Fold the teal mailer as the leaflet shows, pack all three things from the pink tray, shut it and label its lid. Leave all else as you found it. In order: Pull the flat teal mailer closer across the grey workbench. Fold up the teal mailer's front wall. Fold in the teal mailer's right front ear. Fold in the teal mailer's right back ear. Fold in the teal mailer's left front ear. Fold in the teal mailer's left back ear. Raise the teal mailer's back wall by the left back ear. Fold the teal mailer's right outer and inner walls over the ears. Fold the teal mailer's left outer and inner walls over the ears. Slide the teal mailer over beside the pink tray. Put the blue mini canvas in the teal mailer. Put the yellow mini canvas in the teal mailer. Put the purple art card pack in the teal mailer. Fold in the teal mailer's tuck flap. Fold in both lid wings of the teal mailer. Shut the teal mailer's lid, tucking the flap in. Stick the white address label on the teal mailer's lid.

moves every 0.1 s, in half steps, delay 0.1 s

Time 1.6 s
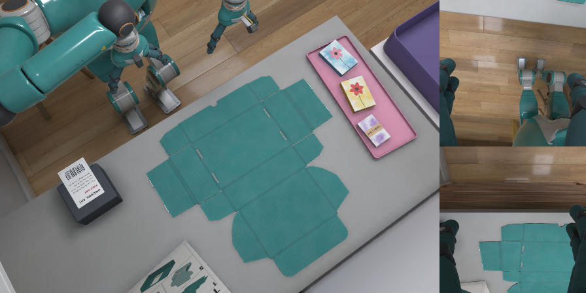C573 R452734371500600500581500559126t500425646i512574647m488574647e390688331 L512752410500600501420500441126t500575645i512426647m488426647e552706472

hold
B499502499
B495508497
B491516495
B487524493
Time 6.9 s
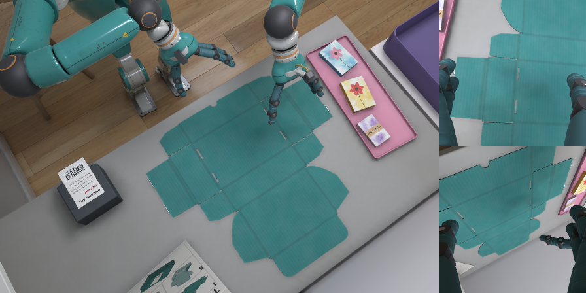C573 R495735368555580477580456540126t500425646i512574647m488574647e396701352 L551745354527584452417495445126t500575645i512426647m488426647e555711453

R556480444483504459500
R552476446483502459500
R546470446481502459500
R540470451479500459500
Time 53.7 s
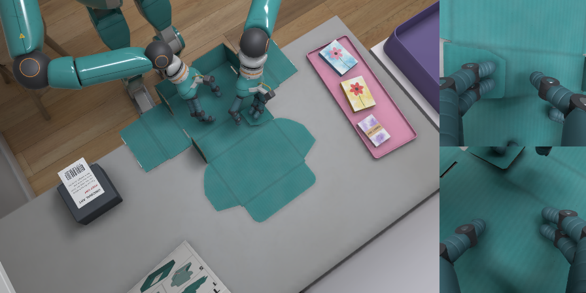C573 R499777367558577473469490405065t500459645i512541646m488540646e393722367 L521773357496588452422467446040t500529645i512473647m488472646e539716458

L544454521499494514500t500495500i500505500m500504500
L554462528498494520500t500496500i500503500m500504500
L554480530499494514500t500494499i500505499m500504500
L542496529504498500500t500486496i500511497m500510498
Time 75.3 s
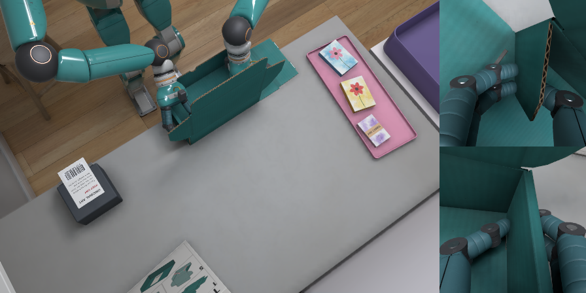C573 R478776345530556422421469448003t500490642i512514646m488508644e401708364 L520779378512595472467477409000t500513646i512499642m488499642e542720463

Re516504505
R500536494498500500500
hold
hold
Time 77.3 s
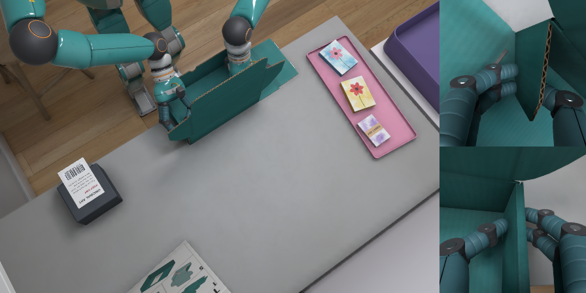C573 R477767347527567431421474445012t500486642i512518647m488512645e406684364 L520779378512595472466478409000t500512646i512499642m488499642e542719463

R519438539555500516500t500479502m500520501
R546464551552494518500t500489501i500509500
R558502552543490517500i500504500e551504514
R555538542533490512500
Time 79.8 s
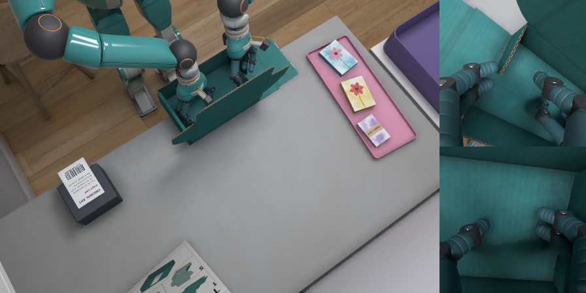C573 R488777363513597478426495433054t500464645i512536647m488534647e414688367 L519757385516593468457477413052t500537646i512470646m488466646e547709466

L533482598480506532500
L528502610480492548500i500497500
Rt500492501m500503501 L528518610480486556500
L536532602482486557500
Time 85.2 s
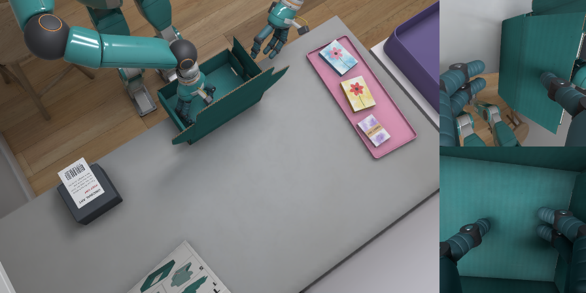C573 R488777363514597478426495433054t500465645i512536647m488536646e414688367 L531755397462577449436438454065t500542645i512460647m488459647e557715501

L466502468504500468500
Rt500487501 L468508474506498467500
L470512476510498469500t500503501
L470520476512496469500t500504501
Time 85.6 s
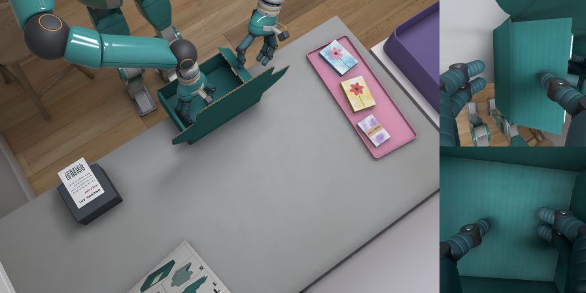C573 R488777363514597478426495433054t500465645i512536647m488536646e414688367 L524755391482586452422458454064t500541645i512460647m488459647e556711490

L472528480512494469500
L477536484512492469500
L483542489516492471500
L496552496518494475500
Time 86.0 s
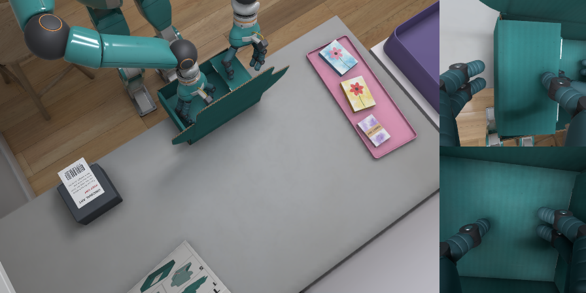C573 R488777363513597478426495433054t500464645i512536647m488536646e415688368 L518759387504591458416480449066t500543646i512460647m488459647e552711476

Rm500512502 L508556503517496481500
L510538505511498489500
L506518502t500499500
Lt500499499
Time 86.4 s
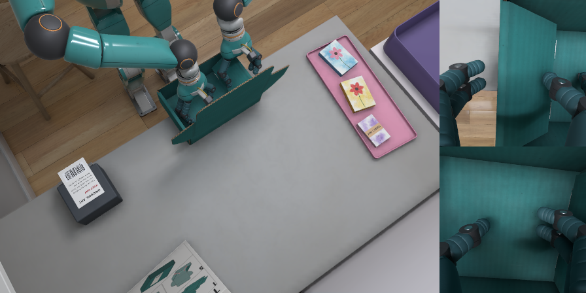C573 R488777363513597478426495433054t500464645i512536647m488536646e415688368 L518769388519593468417498445068t500545646i512460647m488459647e548713469

Lt500498499
hold
Rt500488502 Lt500498500
Lt500498500
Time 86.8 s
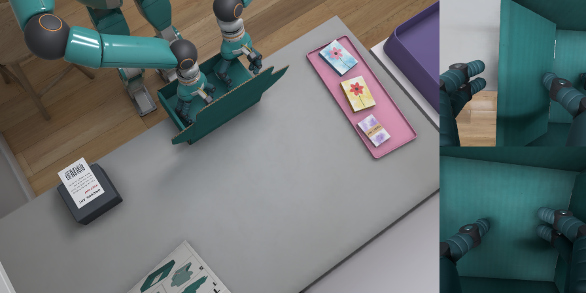C573 R488777363513597478426495433054t500464645i512536647m488536646e415688368 L518769388519593469417499445067t500544645i512460647m488459647e548713469

L506504496500500496500t500499500i500504500m500504500
Rm500513502 L515508491493500483500i500505500m500505500
L527512484486500469500i500505500
L531512480485502463500i500505500m500505500
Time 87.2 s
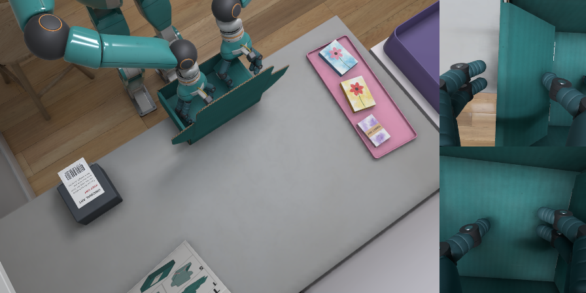C573 R488777363514597478426495433054t500464645i512536647m488536646e414688368 L520769387524591466417502445065t500544645i512462647m488462647e548713468

L531508480487504463500t500499501i500505500m500505500
L531504482489504467500i500505500m500505500
L529506484492502471500t500499500i500505500m500505500
L521512486495502480500t500499500i500505500m500505500
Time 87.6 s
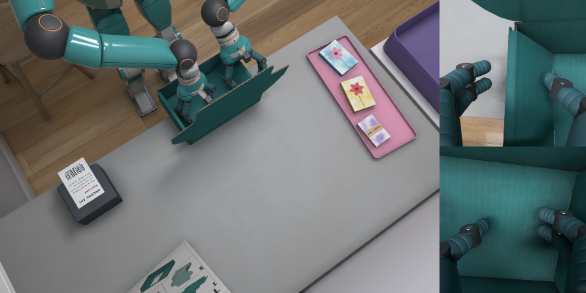C573 R488777363514597478426495433054t500464645i512536647m488536646e414688368 L526770384545578456418518446061t500546646i512467647m488467647e546714466

L513518491499502488500t500499500i500505500m500506500
L512520493503500492500t500499500i500505500m500506500
L510522493503500492500t500499500i500505500m500506500
L507522491503500492500i500505500m500506500
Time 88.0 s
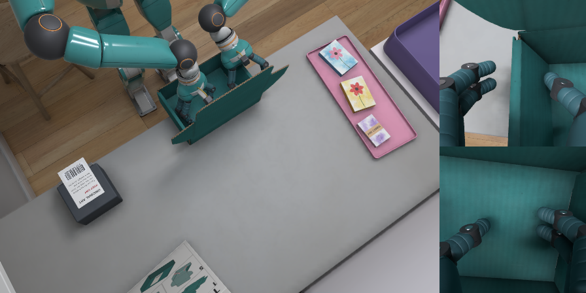C573 R488777363514597478426495433054t500464645i512536647m488536646e414688368 L529772382553571454419526447056t500546645i512473647m488473647e545715465

Rt500487501 L508520493503500492500t500499500i500505500m500506500
L508514495i500505500m500506500
Li500505500m500506500
Rm500514502 Li500505500m500506500
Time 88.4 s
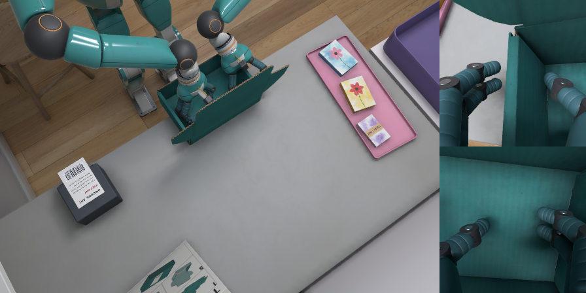C573 R488777363514597478426495433054t500464645i512536647m488536646e415688368 L530775381557569455421531447050t500546645i512479647m488480647e543717463

Li500505500m500506500
Li500505500m500506500
L504506496i500505500m500506500
L502506494i500505500m500506500
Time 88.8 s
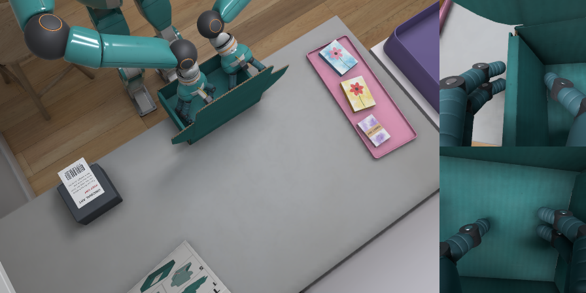C573 R488777363513597478426495433055t500464645i512536647m488536646e415688368 L530775381557569455421531447043t500546645i512484647m488487647e543717463

L497508492i500505500m500506500
L495508492i500505500m500506500
L495508492i500506500
L493508490i500506499m500502499
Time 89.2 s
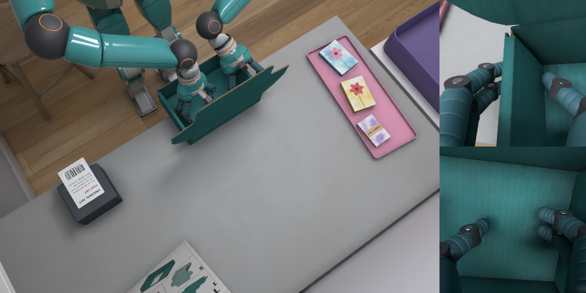C573 R488777363513597478426495433055t500464645i512536647m488536646e415688368 L529775380557569455421531447035t500543645i512490647m488494647e542717462

L493508490t500497500i500502499m500503498
Lt500488499i500507496m500508496
Lt500479497i500515492m500515493
Lt500475495i500520489m500519490
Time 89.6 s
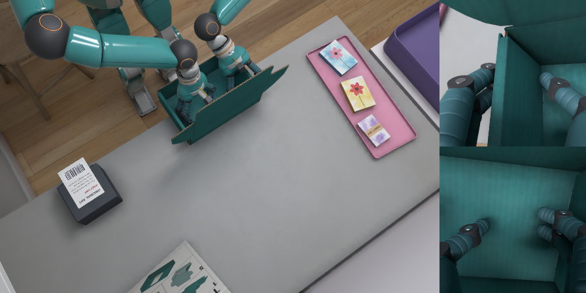C573 R488777363513597478426495433054t500464645i512536647m488536646e415688368 L528775380557569455421531447029t500540645i512492647m488497646e541718461

hold
Rm500514502 Lt500478494i500523489m500521490
Li500523489m500519490
Lt500484495i500522490
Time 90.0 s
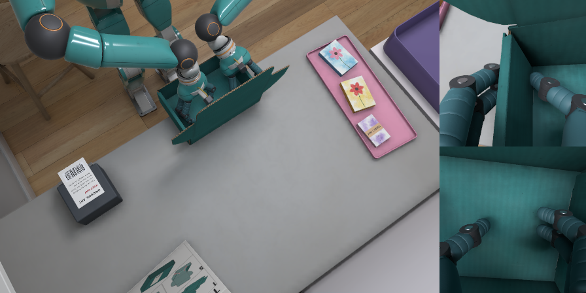C573 R489777363513597478426495433055t500464645i512536647m488536647e415688368 L529776380558568456422532447009t500526643i512498644m488503644e541718461

Li500521490
hold
Li500521489
L487506491
Rm500513502 Li500521488
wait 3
L491508493496506500500
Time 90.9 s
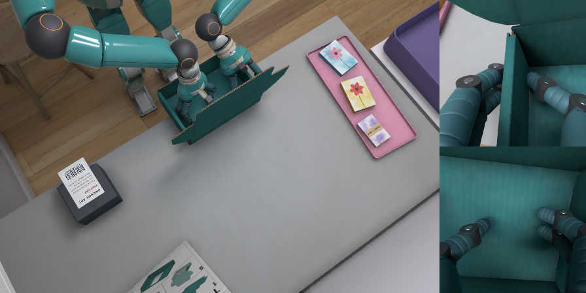C573 R489777363513597478426495433055t500464645i512536647m488537647e415688368 L530775380558568456422532446005t500524643i512500646m488504644e542717462

Rt500487502 L494508496494506496500
L498510498492506497500m500515491
L500512498492506497500e507500508
Rm500513502 L500514500492506495500m500514492e506486498
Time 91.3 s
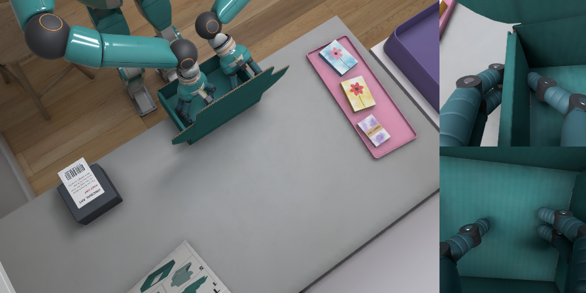C573 R488777363513597478426495433055t500464645i512536647m488536647e415688368 L530775380559564451421531446005t500524643i512500646m488505644e542718463

L502518500490506495500i500521487e505476492
Rt500488501 L500522500487508493500e501466486
L502526500485510491500t500483494i500518490e499462482
Rt500489501 L504526500m500514492e499480492
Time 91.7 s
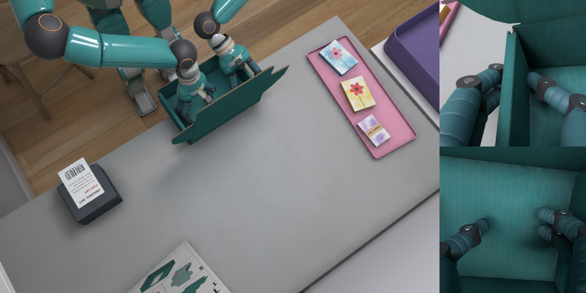C573 R488777363514597478426495433055t500463645i512536647m488536647e415688368 L530775380561561449422532446005t500524643i512500646m488505644e542711460

Lt500484494i500519489e504504504
hold
hold
R498518498t500486501i500503500m500517501 L504512500494506496500
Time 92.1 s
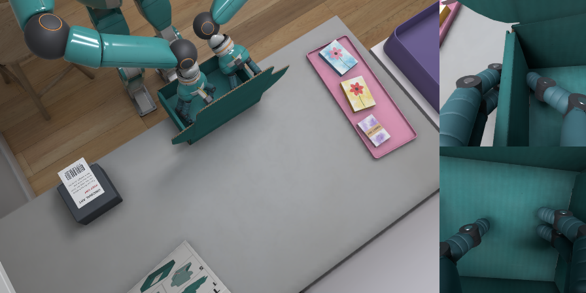C573 R488777363514597478426495433055t500464645i512536647m488536647e415688368 L529776380561561449423532446005t500523643i512499647m488504644e542706457

R498496500t500485501m500518501 L502502498500500500500
R498456502500500500500 L500500496
R500412502t500492500m500500499e484438501 L500500498496504498500
R494392496t500506499m500490499 L500500500496504498500
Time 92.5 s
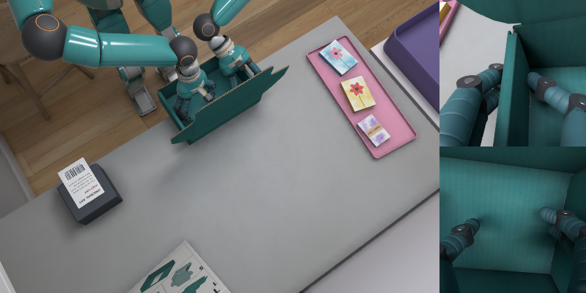C573 R488770363513597478426495433078t500450646i512539647m488552648e414686367 L530776380561562451423533445005t500524643i512501646m488505644e542706456

R481402493498496500500t500509499m500488499 Li500517491m500513492
R462420479496490498500t500509499m500491499
R443434464492484497500t500505500 L500506496
R426450455488480497500m500498500 L509506481
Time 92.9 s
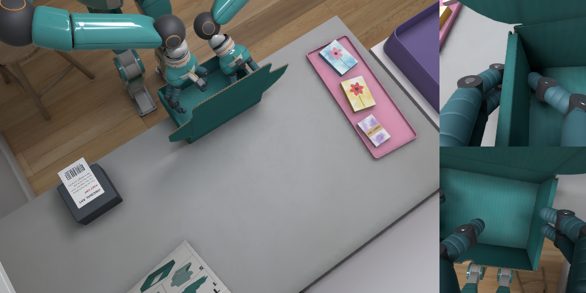C573 R483748360516596476429494429064t500458645i512539646m488540647e405671366 L530775380561561450423532445005t500525643i512501646m488505644e542705457

R420460452488476495500 L520506466
R418466448488476495500e392478498 L527506460t500485495i500514492m500511493
R418466446488478495500e392482506 L531506458t500490497i500510494m500508495
R418464446486478495500e391488512 L529506456
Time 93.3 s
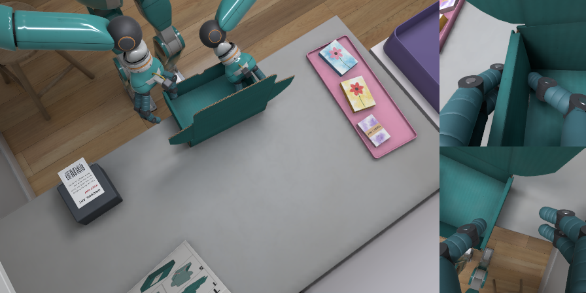C573 R465738349525592469442489419062t500460646i512539646m488539647e382664364 L535775372561561450423532446005t500525643i512501646m488505644e540705455

R422470452488478495500e399498516 L527508458
R452484470492486497500e439500513 L529504458t500488497
R485498491498496500500 L527502460t500487496i500512494m500511494
R502504500 L518504477t500484495i500513493m500513492
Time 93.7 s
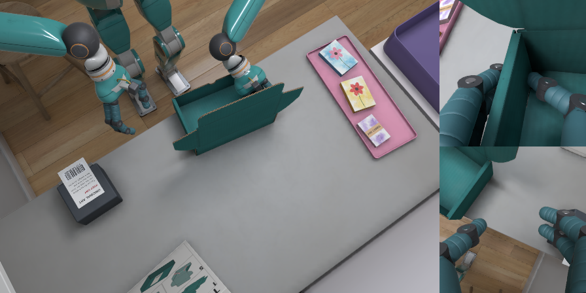C573 R452732341532588466452484414062t500460646i512539646m488539647e362663367 L541775363561561449423533446005t500525643i512501646m488504645e538706452

Lt500486495i500512493m500512493
L498506500t500488497i500511494m500509495
hold
hold
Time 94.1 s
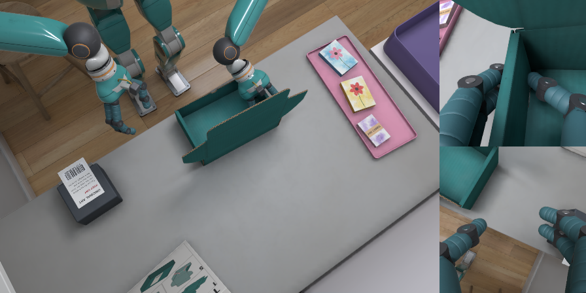C573 R452732341532589466452484414062t500460646i512539646m488539647e362662367 L542775361561561449423532446005t500525644i512501646m488504645e536706451

hold
L498504502
R500506500 L498506504
hold
hold
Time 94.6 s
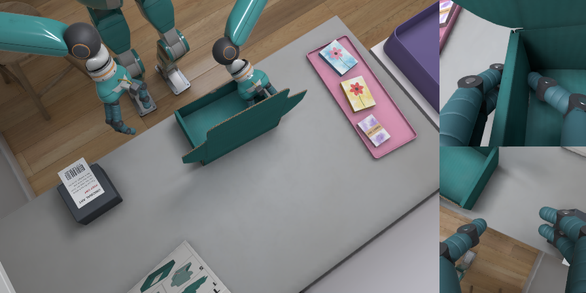C573 R452732341532589466452484414062t500460646i512539646m488539647e362662367 L542776361561561449422532446005t500525644i512501646m488504645e536706451

Lt500485495i500513493m500511494
Lt500482494i500515492m500513492
Lt500480492i500516490m500515491 B503501500
B513504500
R504502498 Lt500482493i500515491m500513492 B527508500
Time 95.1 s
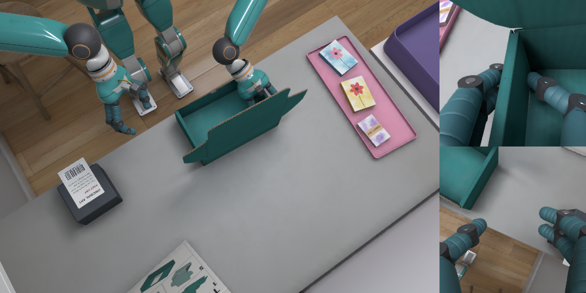C573 R453732341532589466452484414062t500460646i512539646m488539647e362663367 L543776361561561449423532446004t500524644i512501646m488504645e537706451

Lt500488496i500511494m500509494 B540513500
L506508494m500510494 B549516500
B554517500
Lt500487496i500512494m500511494 B554516500
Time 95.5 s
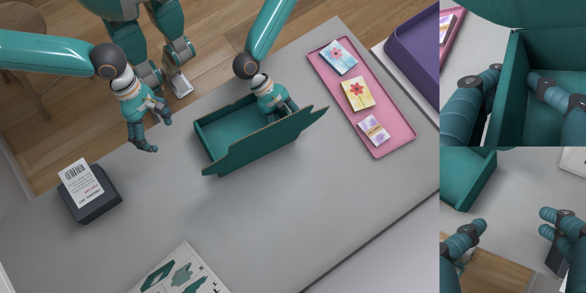C573 R468733328532589466452484414062t500460646i512539646m488539647e375663356 L558776348561561449422532446005t500524643i512501646m488504645e549706440

Lt500488496 B548514500
Lt500487496 B537512501
Lt500485495i500514492m500513492 B525508501
Lt500482494i500516491m500515491 B511503500
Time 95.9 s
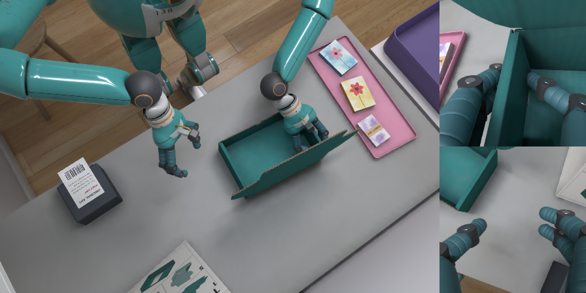C573 R485733315531589466452484414062t500460646i512539646m488539647e393663342 L574776335561561450422532446005t500524643i512500646m488504645e566706426

Lt500481493i500517490m500516490
hold
hold
hold
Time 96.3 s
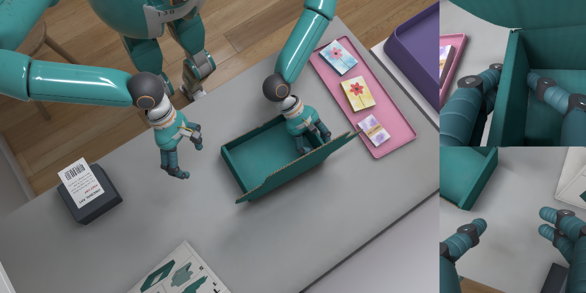C573 R485732315532589466452484414062t500460646i512539646m488539647e395663340 L574776335561561450422532446004t500524643i512501646m488504645e569706424

hold
hold
hold
R500488500t500507500i500492500m500492500 L500500500t500489497i500509495m500509495
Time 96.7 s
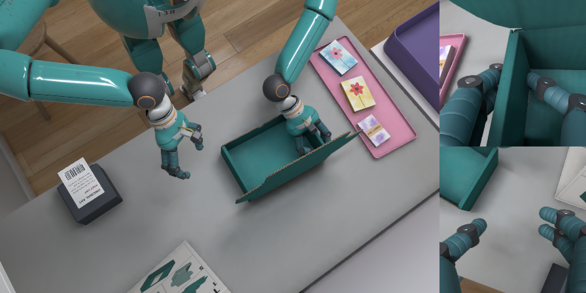C573 R485732314532589466452484414062t500460646i512539646m488539647e395663340 L574776335561561450422532446004t500524643i512501646m488504644e568706424

R500476500t500512500i500488500m500488500 Lt500499500i500501500m500501500
R500470500t500512500i500488500m500488500 Lt500501500i500499500m500499500
R500472500t500504499i500497499m500497499 Lt500502500i500498500m500498500
R500472500t500512497i500491498m500491498 Lt500503499i500497499m500497499
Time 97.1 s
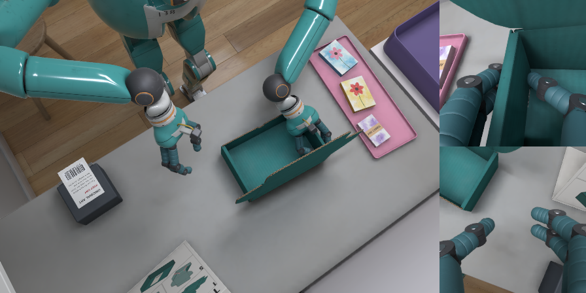C573 R485727314532589466452484414040t500471646i512528647m488529647e394661341 L574776335561561450423532446008t500526644i512499647m488502645e569706424

R500474500t500503500i500498500m500498500 L500494502502500504500t500508500i500490499m500489500
R498474500t500512497i500491498m500491498 L495464508509498519500t500519501i500473500m500476501
R498472500t500497501i500501501m500500501 L491432515519496537500t500526502i500467501m500463502
R500470500t500497501i500501501 L490416521523494544500t500525501i500465500m500460501
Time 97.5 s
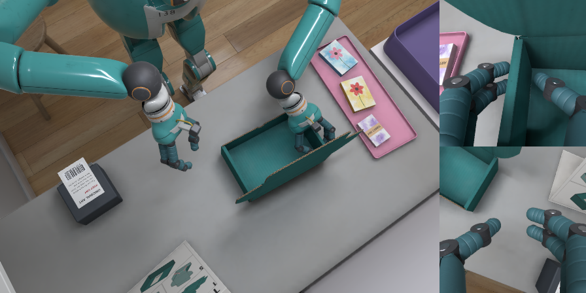C573 R485721314532589466452484414026t500479644i512522645m488523645e393659342 L574771336555569454420527446036t500538644i512483647m488488646e570703425

R500474500 L488416523526494546500t500520500i500473499m500469500
R500474498 L490412531523496540500t500510500i500483499
R500472498 L497406538519498533500t500502500m500491500
R500472500 L504408548512498525500t500496500
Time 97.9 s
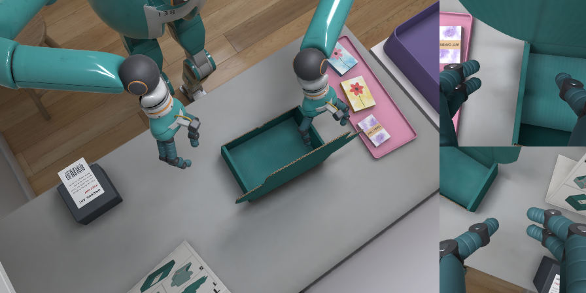C573 R485715314532589466452484414033t500474645i512525647m488524647e393658343 L571751342532589469416511446091t500561645i512452646m488453646e575689430

R500472500498500498500 L508410554509498517500t500494500
R500472500 L510412555509498515500t500493500
R498472500e498488506 L510412553507498514500t500494500
R498472500e499484508 L510412553507498514500
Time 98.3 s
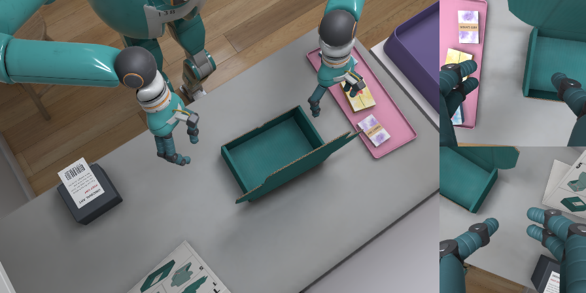C573 R485709314532588465452484414033t500474645i512525647m488524647e392656344 L573732354520595476416504446087t500554645i512451646m488450647e581679439

R500476500 L508420550509498513500
R500484500 L506450530
L503486510
hold
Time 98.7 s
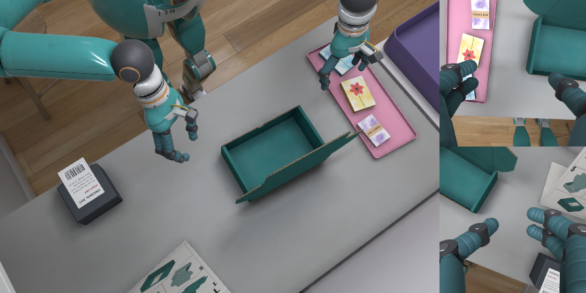C573 R484704314532588465452484414033t500474645i512525647m488524647e392653345 L574718363513597480417500445084t500552645i512451646m488450647e583672446

L500500498
hold
hold
R500500500 L500498500
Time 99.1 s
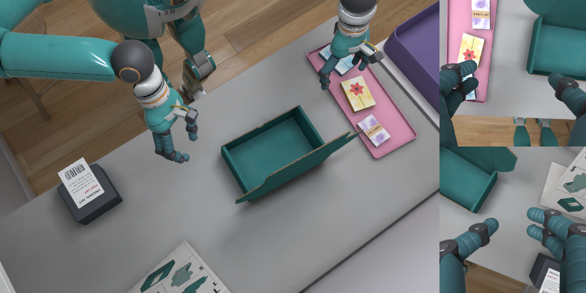C573 R484704314532588465452484414033t500474645i512525647m488524647e392653345 L574718362514597480417500445084t500552645i512451646m488450647e583672446

R500498500 L500496498
hold
hold
hold
R500506500 L500508500
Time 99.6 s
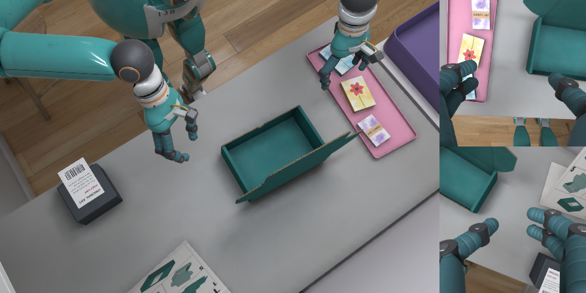C573 R484704314532588465452484414033t500474645i512525647m488524647e392653345 L574717362514597480417500445084t500552645i512451646m488450647e583671446

R502524498502498502500e502538480 L502526498502500502500e512526493
R502544496504500504500e505576462 L502546498504500504500e523554486
R502560494e505600454 L502560498e531576484
R502548496500500500500e499598462 L502546498e527572488
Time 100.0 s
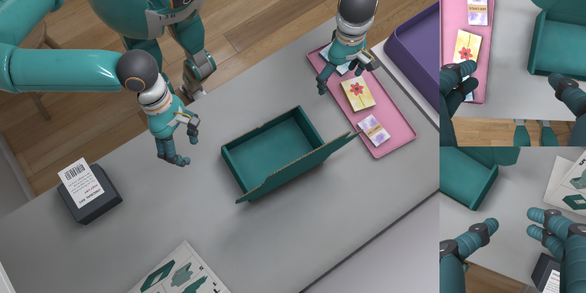C573 R485712314531590468452485413033t500474645i512525647m488524647e393662341 L574726362512598482417500445084t500552645i512451646m488450647e585678444

R498546502e500590470 L500546502e523570490
R496540504498500498500e500582476 L498542502e519566491
R498538502e502576478 L500538502e515562491
R500530500e505564484 L500528500e511552491
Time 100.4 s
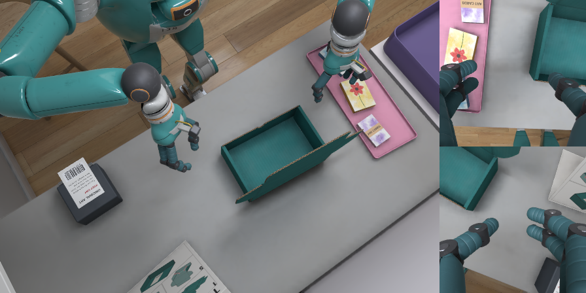C573 R485723314531589467453485413033t500474645i512525647m488524647e393682333 L574736362512598481417500445084t500552645i512451646m488450647e590694442

R500530500e507564483 L498528500e509552491
R500530502e507562485 L498530502500500498500e510550493
R500528502498500498500e507564485 L498528500498500498500e508550493
R498520502e509562485 L500522502e508548493
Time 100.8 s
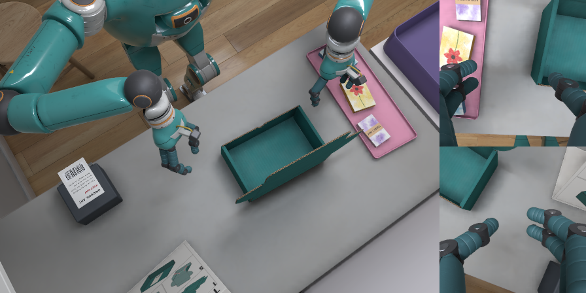C573 R485730314532589467452485413033t500474645i512525647m488524647e394696330 L574743362513597481417500445084t500552645i512451646m488450647e593705440

Re513552487 Le503536492
R500502500498500500500
R500498500 L500496498498500498500
R500502500500500500500
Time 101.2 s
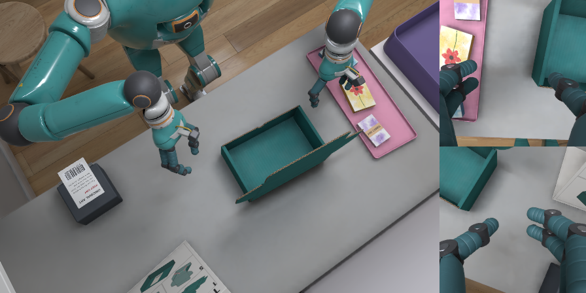C573 R484731314532588465452484414033t500474645i512525647m488524647e396707327 L574744362513597480417500445084t500552645i512451646m488450647e594713439

hold
hold
L519514545504498504500
L539524589506496506500
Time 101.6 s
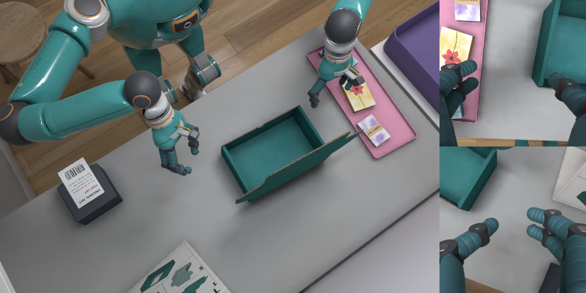C573 R484731314532588466452484414033t500474645i512525647m488524647e396707327 L575745363513597480417500445084t500552645i512451646m488450647e594713439

L548526605504494504500
L546526603504494504500
L544526601506494506500
L544526601508494505500
